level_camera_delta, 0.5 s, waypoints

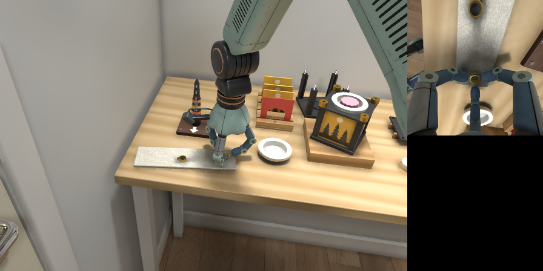R 69 531 613, 0 100 1, 38 -1 93, 27, tips 0 -21 132, 19 11 132, -19 11 132. Base. Camera 546, 2 61 79, 100 -3 0

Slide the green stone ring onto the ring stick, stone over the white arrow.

R500510500500500500496t500504501i496498501m503498501 B499500500
